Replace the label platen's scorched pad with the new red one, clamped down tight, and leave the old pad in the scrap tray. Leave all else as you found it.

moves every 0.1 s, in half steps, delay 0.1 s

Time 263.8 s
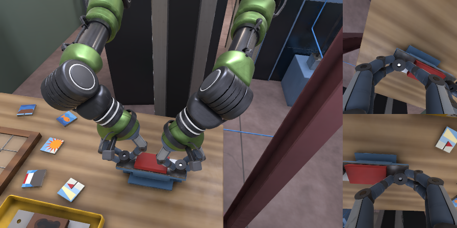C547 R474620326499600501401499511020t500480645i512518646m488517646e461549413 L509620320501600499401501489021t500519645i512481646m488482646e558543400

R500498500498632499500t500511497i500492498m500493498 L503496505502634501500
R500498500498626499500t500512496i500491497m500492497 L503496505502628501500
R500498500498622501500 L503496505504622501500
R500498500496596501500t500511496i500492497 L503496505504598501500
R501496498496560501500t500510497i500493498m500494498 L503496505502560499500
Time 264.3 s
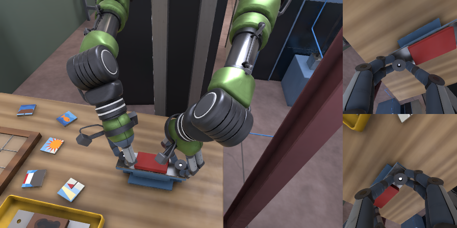C547 R473620326500600501450499587020t500480645i512518646m488517646e462550426 L509620321500600499433501574021t500519645i512481646m488482646e552534383

Rt500508497i500494498m500495498
Rt500509498i500492498m500493498
Rt500510497i500490497m500491497
Rt500511496i500489496m500489496
R501498502500500500500m500489497
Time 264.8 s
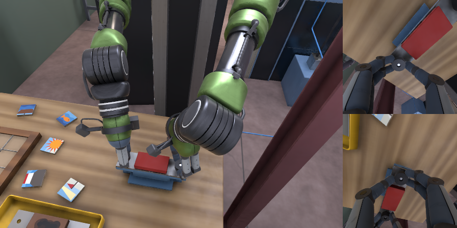C547 R473620326500600500475500597021t500481645i512519647m488519646e462550429 L509620321500600500455500589021t500518644i512480646m488482646e548529378

hold
hold
hold
R501498502500500500500
hold
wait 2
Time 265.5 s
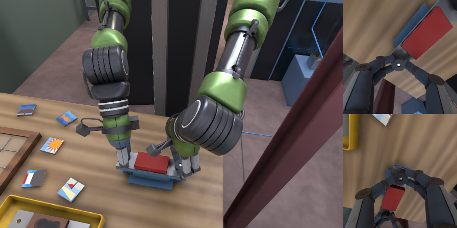C547 R473620326500600500475500597020t500481645i512519646m488518646e462550429 L509620321501600500455500589021t500518644i512480646m488482646e548529378

Rt500510496i500490497m500491497 Lt500491497
R502498501500494500500t500505499i500495499m500496499 L501496502500494500500t500495499i500504499m500504499
R500498500500482500500t500499500i500501500m500501500 L501496502500482500500t500501500i500499500m500499500
R501498502502450501500t500498500i500502500m500502500 L501496502500450500500t500502500i500498500m500498500
R501498502502418501500t500497500i500502500m500503500 L502494501499418502500t500503500i500497500m500497500
R501496502500390500500t500497500i500502500 L502494501499390502500
R503494503498374499500 L500494500498376501500i500499500m500499500
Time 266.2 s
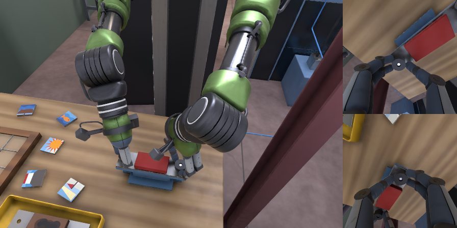C547 R473620326499600501454499589025t500479645i512521647m488520647e462550427 L509620321501600500436501577026t500521645i512478646m488479646e551532382

R503494503499366498500 L502496501498368499500
R503494503501364498500m500502500 L502498501499366502500t500501500m500499500
R501496502501364498500 L501500502499364502500
R501498502500364500500 L502502501498364501500t500501500
R501500502500370500500 L500502500498370501500
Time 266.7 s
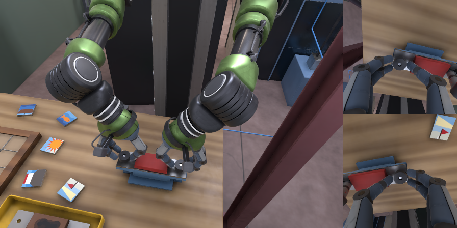C547 R474619327499600500401499515029t500477645i512523647m488523647e461550415 L509619320501600500400501494029t500523645i512477646m488478647e558543399

R501500502502376501500 L500500500498378501500
R501500504502398499500t500499501i500501500 L498498499498398501500
R501500502502434499500 L498498501498434501500
L498498501498468501500
R501500502
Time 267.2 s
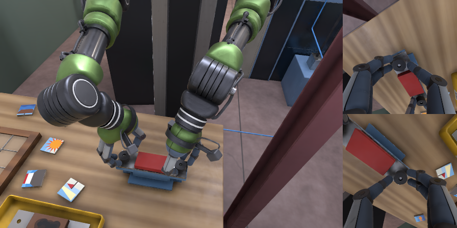C547 R474620327500600500422500438030t500476646i512523647m488523647e462547401 L509620320500600500436500423030t500524645i512477646m488477647e560546409

hold
Lt500501500i500499500
R501498502t500504500i500497500m500497500 Lt500499500i500502500m500502500
Rt500506500i500494500m500495500 Lt500496500i500504500m500505500
Rm500495500 L501500502500502500500
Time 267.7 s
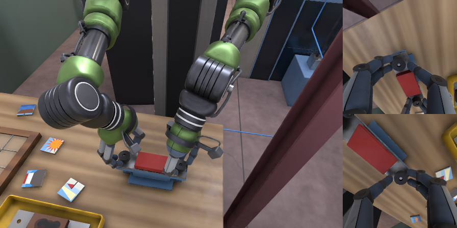C547 R474620327500600500424500435028t500477646i512523647m488522647e462547400 L509620320500600500440500420029t500524645i512478646m488478647e560546409

R501498502500504500500t500502499i500499499m500499499 L501498502500504500500t500496500i500504500m500505500
R501498502500506500500t500504498i500498499m500497499 L501498502500508500500t500499500i500501500m500502499
R501498502500512500500t500508497i500495498m500494498 L501498502500512500500t500497499i500502499m500504499
R501498502499520502500t500511496i500492497m500491497 L501500502500520500500t500494498i500504499m500505498
R500498500499548502500m500490497 L501500502500546500500m500506498
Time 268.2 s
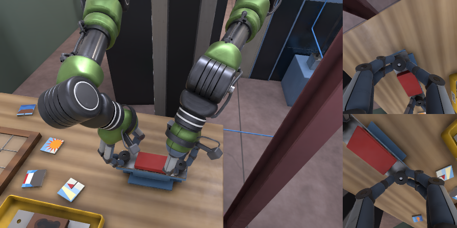C547 R474620327500600500421500438021t500481645i512519646m488521647e462547401 L509620320500600500436500423023t500520645i512481646m488480647e560546409

R500498500500580500500t500511496i500492498m500490497 L501500504500578500500t500493498i500505499m500507498
R500498500498606499500i500492498 L501498504500606500500i500504499m500506498
R500498500498622499500t500512496m500490497 L499498504500622500500t500491497i500505498m500508498
R500498500498630499500 L499498504502630501500t500489496i500505498
R500498500498632499500 L501498504502634501500t500488496i500506498m500509497
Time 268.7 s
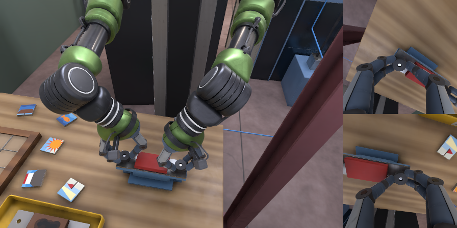C547 R474620326499600500400499497020t500482645i512518646m488519646e461549410 L509620320501600499403501476021t500520645i512483646m488481646e559545404

R500498500498632499500 L500498506502634501500t500490497m500508498
R498498499498632499500 L500498506502632501500t500489496m500509497
R498498501498630499500 L502498507502628501500t500490497m500508498
R498498501498624501500 L503498505502622501500t500492498i500504499m500507498
R500496500498604501500 L503498505502604501500
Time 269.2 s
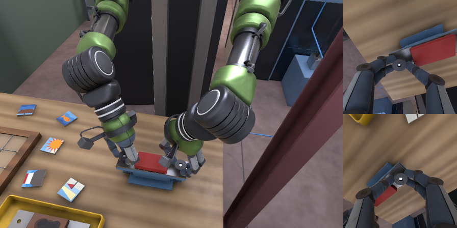C547 R474620326500600501440499580020t500482645i512518646m488519646e462550424 L509620321501600499425501566021t500519645i512483646m488481647e554536387

R500496500496568501500 L502498507502568501500t500491497i500505499m500508498
Lm500507498
L501498504t500492498
Lt500492497i500507498m500509497
Lt500491496i500508497m500511496
